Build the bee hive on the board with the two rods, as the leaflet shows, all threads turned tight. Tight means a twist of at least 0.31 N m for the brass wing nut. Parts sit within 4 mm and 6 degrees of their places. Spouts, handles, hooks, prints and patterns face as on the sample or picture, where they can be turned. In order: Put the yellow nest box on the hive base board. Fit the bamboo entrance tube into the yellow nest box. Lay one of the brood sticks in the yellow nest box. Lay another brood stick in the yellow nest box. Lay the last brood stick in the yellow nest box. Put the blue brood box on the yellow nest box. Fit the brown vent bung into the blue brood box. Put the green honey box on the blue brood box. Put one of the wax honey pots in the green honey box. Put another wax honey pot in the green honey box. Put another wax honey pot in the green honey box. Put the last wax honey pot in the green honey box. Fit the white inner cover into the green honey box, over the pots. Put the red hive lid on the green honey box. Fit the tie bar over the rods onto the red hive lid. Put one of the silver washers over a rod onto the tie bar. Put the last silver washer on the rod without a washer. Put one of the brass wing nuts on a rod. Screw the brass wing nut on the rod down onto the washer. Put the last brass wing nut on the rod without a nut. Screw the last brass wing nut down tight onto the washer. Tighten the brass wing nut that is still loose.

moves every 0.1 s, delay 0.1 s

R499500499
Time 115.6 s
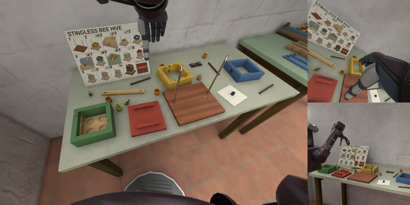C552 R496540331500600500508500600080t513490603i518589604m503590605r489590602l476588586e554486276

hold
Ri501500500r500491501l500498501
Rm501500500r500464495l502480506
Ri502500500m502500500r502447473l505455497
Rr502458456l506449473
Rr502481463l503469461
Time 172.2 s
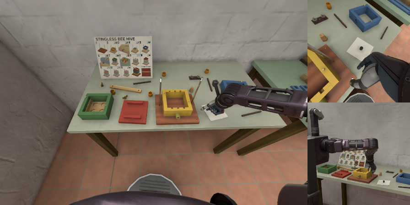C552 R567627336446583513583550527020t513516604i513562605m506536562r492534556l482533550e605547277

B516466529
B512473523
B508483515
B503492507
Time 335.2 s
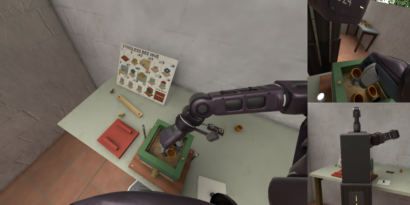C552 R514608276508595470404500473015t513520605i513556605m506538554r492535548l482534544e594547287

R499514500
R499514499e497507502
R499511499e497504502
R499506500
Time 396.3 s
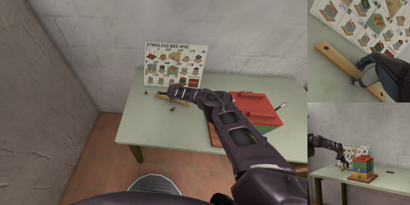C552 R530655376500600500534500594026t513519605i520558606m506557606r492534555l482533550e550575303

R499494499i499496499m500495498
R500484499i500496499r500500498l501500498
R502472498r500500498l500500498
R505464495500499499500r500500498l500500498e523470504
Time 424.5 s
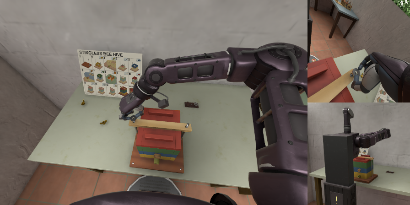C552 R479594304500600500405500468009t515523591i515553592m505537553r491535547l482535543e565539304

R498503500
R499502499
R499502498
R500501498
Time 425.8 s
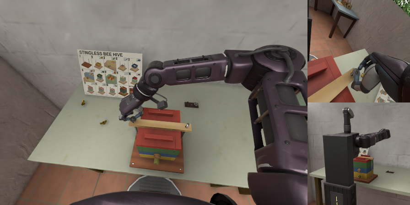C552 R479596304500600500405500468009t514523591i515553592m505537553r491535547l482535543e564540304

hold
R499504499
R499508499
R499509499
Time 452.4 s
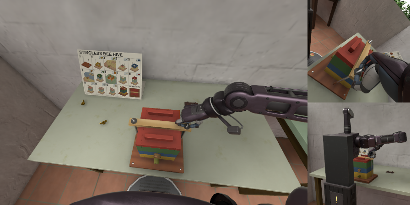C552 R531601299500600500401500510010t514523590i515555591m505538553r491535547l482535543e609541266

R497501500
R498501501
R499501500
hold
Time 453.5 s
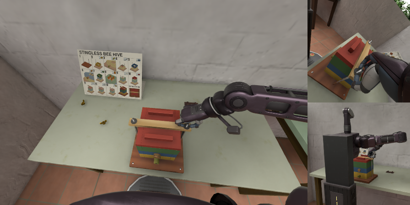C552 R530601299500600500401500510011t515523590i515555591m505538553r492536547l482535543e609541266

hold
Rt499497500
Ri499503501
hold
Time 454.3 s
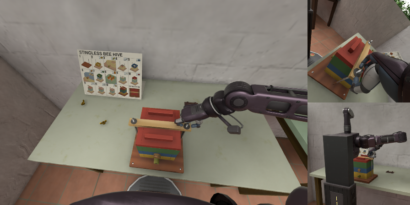C552 R530599299501600500401501510018t514518590i514561591m505538553r492536547l482535543e609540265

R499476499m500498506r500498505l501497503
R499474500m500499506r500499503l500499503
R498477500m500500505r500498504l500500502
Rr500498503l500500501
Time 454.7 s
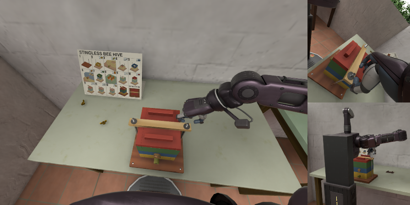C552 R530589299501600500401500510017t514518590i514561591m505536559r492534551l482533546e609536264

Rr500499503l500500501
R499500500m500500501l500500501
Rl500500501
Rt500500501i500501502
Rt501496507i499507508
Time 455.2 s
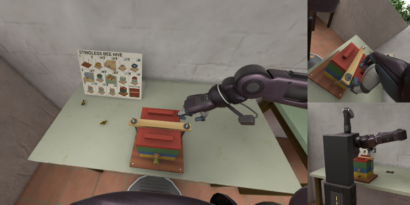C552 R530588299501600500401501510018t514518590i514561592m505536562r492533554l482533548e609536264

Rt500485513i498517513r500500501l501500501
Rt499476512i499522510
Rt498477506i500517504l500500501
Ri501510499l500500501
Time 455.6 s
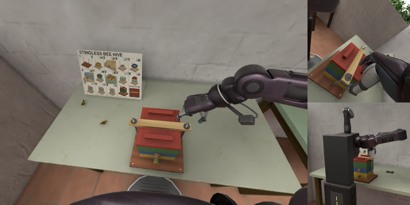C552 R530588299501600500401500510052t513495605i512585605m505536562r492533555l482533549e609536264

Rt500494499
Rt500498499
hold
R499492500t500513501i500488500
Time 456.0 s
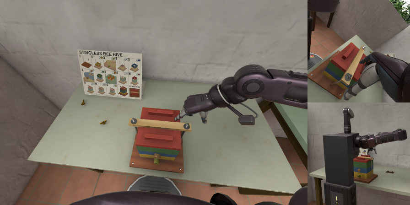C552 R530588299501600500401500510059t513489603i513586605m505536562r492533555l482533549e609536264

R499478500
R499475500t500512500i500489500
R499486499t500509500i500489500
Rt500512500i500487500
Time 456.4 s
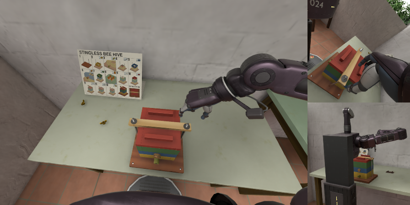C552 R531580299501600500401501510037t513505605i513572605m505536562r492533555l482533549e609533263

Rt500512500i500488500
Rt500509500i500495500
Rt500498500i500498500
Rt500503499i501493499m500500499r500501499 B500501499
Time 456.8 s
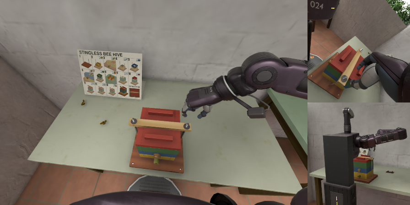C552 R531580299500600500401500510020t513516605i513561605m505536562r492533555l482533549e609533263

Rt500504500i500498500m500500501r500501500 B498505497
Rm500500501 B494512493
Rt500503500i500498500m500500501 B490520489
Ri500501500 B487528484
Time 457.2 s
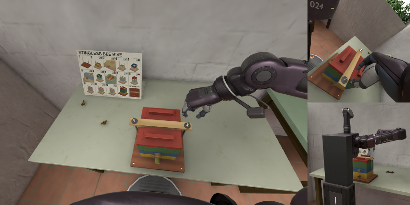C553 R530580298500600500401500510016t513519605i513559605m505536563r492534555l482533550e608533263

R496499498 B484536479
B481543475
B478548472
B476553470
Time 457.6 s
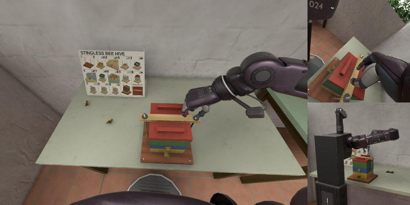C552 R530580299501600500401501510015t513520604i513559605m505536563r492534555l482533550e608533263

B474558467
B473562464
B472564463
B471566462
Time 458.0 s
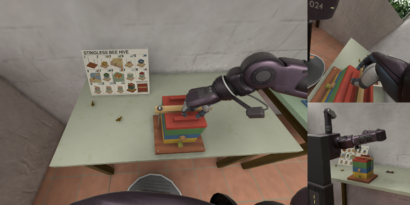C552 R530580299500600500401500510015t513520604i513559605m505536563r492534555l482533550e611533266

B471567462
B471566462
B472565462
B473563463
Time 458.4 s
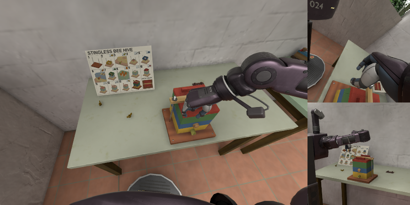C552 R530580299501600500401500510015t513520604i513559605m505536563r492534555l482533550e612533266

B474559466
B475555469
B478550472
B480545474
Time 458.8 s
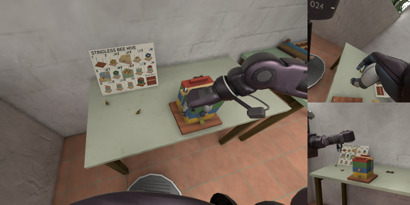C552 R531580299501600500401501510015t513520604i513559605m505536563r492534555l482533550e612533266

B483537478
B486530482
B489524486
B493516491
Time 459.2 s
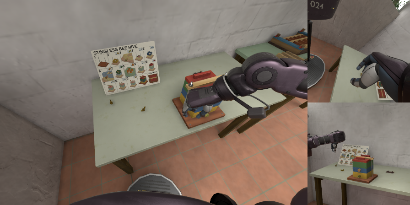C552 R531580299501600500401501510015t513520604i513559605m505536563r492534555l482533550e611533264

B497508496
hold
hold
hold
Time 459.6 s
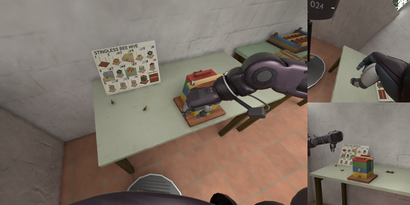C552 R531580299501600500401501510015t513520604i513559605m505536563r492534555l482533550e609533263

hold
hold
hold
hold
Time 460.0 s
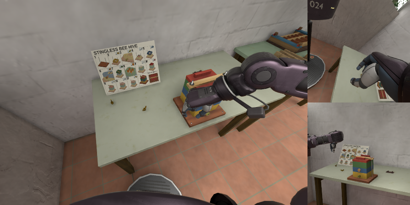C552 R530580299501600500401501510015t513520604i513559605m505536563r492534555l482533550e609533263

hold
R489515514500503500500
R478530528500506500500
R472538535500508500500
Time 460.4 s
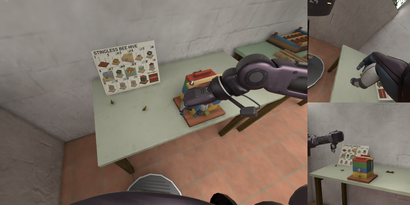C552 R526586304500600500401500514015t513520604i513559605m505536563r492534555l482533550e605534270

R472538536500508500500
R473537534500508500500e473508537
R474537533501508500500e471510535
R474537533501508500500e469513533
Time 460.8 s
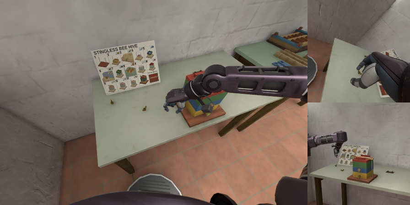C552 R517600317501600499403501524015t513520604i513559605m505536563r492534555l482533550e597536282

R473537534501508500500
R473537534501508500500
R474537534501508500500
R473537534501509500500
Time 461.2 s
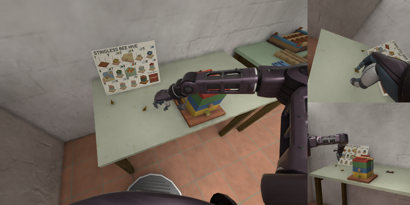C552 R505617333501600499407501536015t513520604i513559605m505536563r492534555l482533550e580546297

R474536534501509500500
R474536534501508500500
R474537534501508500500e460530512
R475534531501507500500e458529510
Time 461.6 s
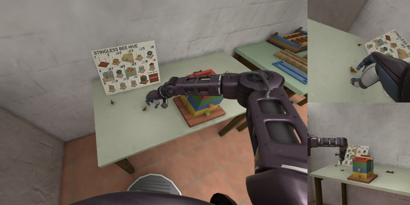C552 R494633347500600499411501547015t513520604i513559605m505536563r492534555l482533550e564558304

R478530528501506500500
R483523521502504500500
R489517514501503500500
R493508508
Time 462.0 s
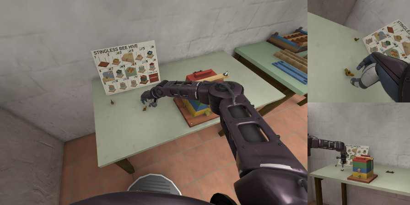C552 R488643356500600499415501552015t513520604i513559605m505536563r492534555l482533550e552569305

R497504504501501500500
hold
R499500500
hold
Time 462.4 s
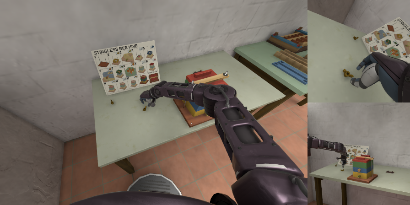C552 R487644357500600500415500553015t513520604i513559605m505536563r492534555l482533550e550570305

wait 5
R500499498
hold
hold
hold
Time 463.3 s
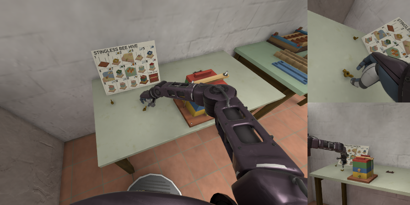C552 R487644357500600500415500553015t513520604i513559605m505536563r492534555l482533550e550570305

R496510497500499500500
R493520495500498500500
R493521495
R495517496
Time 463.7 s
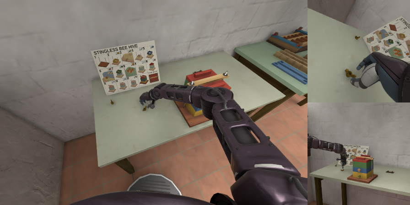C552 R485649356500600500414500551015t513520604i513559605m505536563r492534555l482533550e547575304

R498513498
R499510498
R499506499
hold
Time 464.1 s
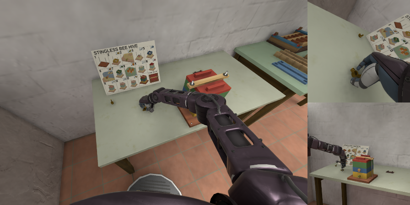C552 R485654355500600500414500551015t513520604i513559605m505536563r492534555l482533550e545579302

hold
hold
hold
Rt500504500i500495500
hold
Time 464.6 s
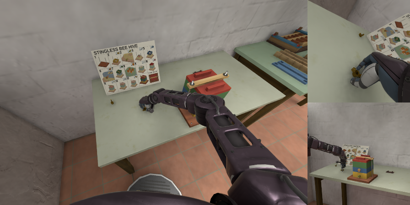C552 R485655355500600500414500551015t513520604i513559605m505536563r492534555l482533550e545579302

Rt500504500i500495500
Rt500504500i500495500
Rt499504500i500495500
Rt499504500i500495500
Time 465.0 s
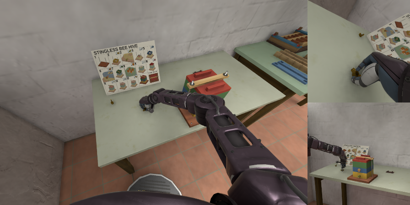C552 R485655355500600500414500551007t513525605i513553606m505536563r492534555l482533550e545579302

Rt500502499i500497499
Rt501505498i501494498m500500498r500500498l500500499
R500495499t501506498m500500497l500500498
R500485499t501507498i501493498r500500498
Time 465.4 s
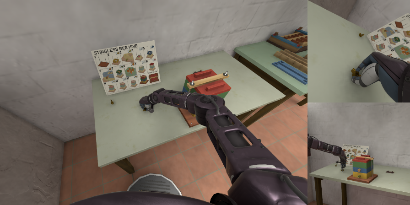C552 R485654355500600500414500551006t513525604i513551605m505536562r492534554l482533549e545579302

R503473500t501506499i501495499m500500497r500500498l501500498e513475508
R508464501500502500500t501505499m500500497r500500498l500500498
R514458502500504500500
R519453502500506500500r500501499
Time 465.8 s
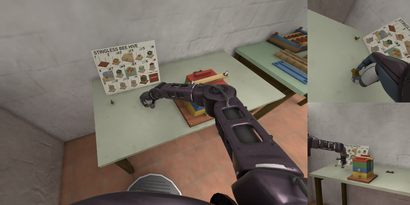C552 R487642356500600500415500553005t513526604i514551606m506536558r492534552l482533546e550570305

R522452502500506500500t500505499
R524451503499507500500e527461497
R525451503499507500500e524462496
R525451503500507500500i500494498
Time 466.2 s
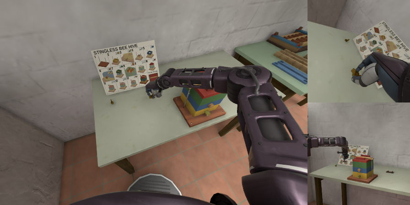C552 R497622357500600500421500561005t513526604i514551606m506536557r492535551l482533546e561553305

R525452503500507499500t501507499i500493498m500501499r500500499
R524451503500507499500t501506499i500494498l501501499
R524452503499507500500
R525453503499507500500t501505499i501495499e518475487
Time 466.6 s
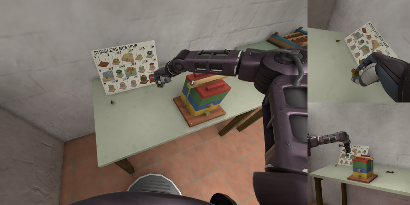C552 R509600359500600500428500570006t513526605i513551605m506537556r492535550l482534545e573538300

R529459504500507500500e518477486
R533467505500507500500l500500501
R539477506500507500500m500499501
R545486507500507499500
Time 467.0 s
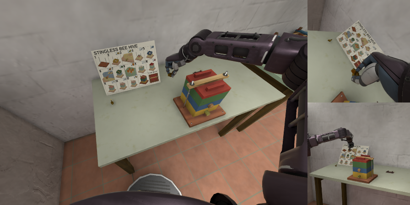C552 R524586362500600500436500577006t513526605i513551606m506537557r492535550l482534546e582531294

R550494507500507499500
R552498508500507500500e520505485
R553500508500508500500e518506486
R553499508500508499500e515506488
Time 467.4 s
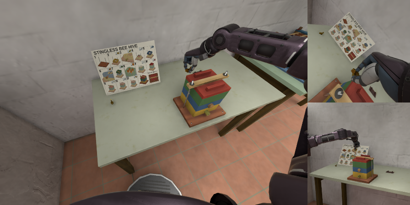C552 R545584366500600500445500583005t513526605i513551606m506536557r492535550l482534546e590533288

R552499508500507499500e512507491
R552499508500507500500e510507492
R552499508500507500500
R554500507500507499500
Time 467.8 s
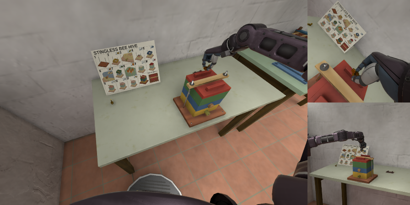C552 R565584369500600500452500588005t513526605i513551606m506536557r492535550l482534546e594535285

R551500507501507499500
R548500507501507500500
R541502506500506499500t500506498i501494498
R531506504500505499500t500508498i501492498m500501499
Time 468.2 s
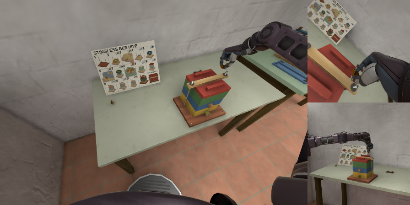C552 R587585372499600500461500592005t513526605i513551606m506536557r492535550l482534546e595539285

R519509502l500500499
R508510501t500507498i500493498
R501509500t501505499i501494498
R499505499i501494498
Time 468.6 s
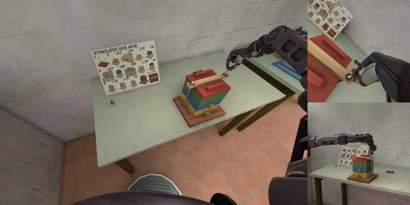C552 R594589374500600500464500593005t513526605i513551606m506537556r492535550l482534545e593543287

Rl500500501
R499499499500501500500t500507498m500499501
R499499499
hold
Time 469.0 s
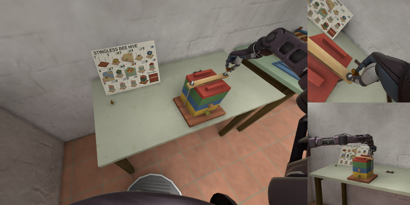C552 R594590374500600500465500594005t513526605i513551606m506537557r492535550l482534546e593544287

hold
R498500499
R497501500501500499500
R496501500502500499500
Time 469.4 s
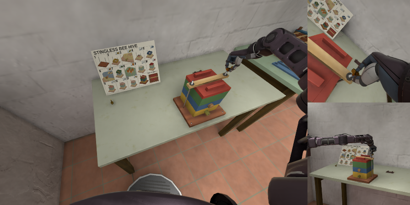C552 R594590374500600500465500594005t513526604i513551606m506536557r492535550l482534546e593544287

R497501500502500499500
R498501499
R498502499e500499499
R499501499e499497502
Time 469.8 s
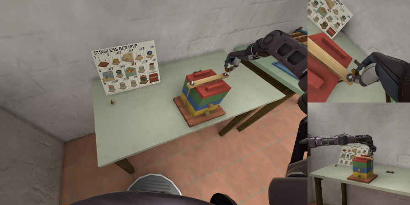C552 R593591374501600502465499594005t513526604i513551606m506536557r492535550l482534546e594544286

R499500500e498499501
R498500499
R498501499t501505499r500500501
R499502499
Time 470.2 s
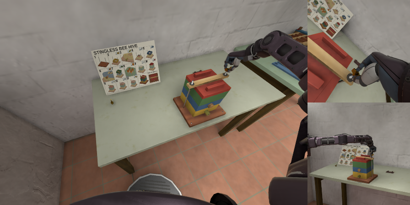C552 R593591374501600502465499594005t513526604i513551606m506536557r492535550l482534546e594543287

R499502499
hold
R499502499
hold
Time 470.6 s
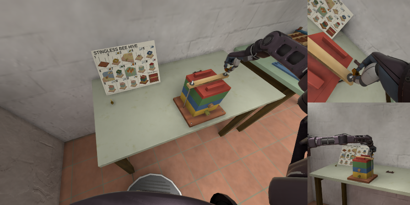C552 R593591374501600502465498594005t513526604i513551606m506536557r492535551l482534546e594544287

Rt502507498i501493498
Rm500501499r500500499l501500499
R499499499
R499497499i501492498
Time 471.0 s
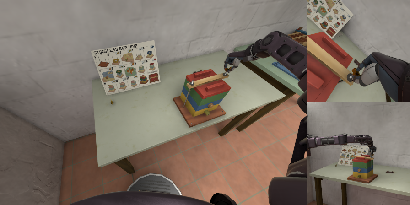C552 R593591374501600502465498594005t513527604i513551606m506537557r492535550l482534545e593544287

R499495499m500500499
R498494499t500505499i500494498
R498495498i501494498m500499500
Rl500500501
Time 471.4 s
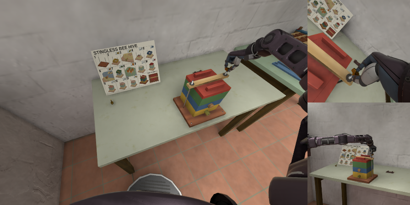C552 R593590374501600502465499594005t514526604i513551606m506537556r492535550l482534545e593543287

R499498499m500500501
hold
hold
hold
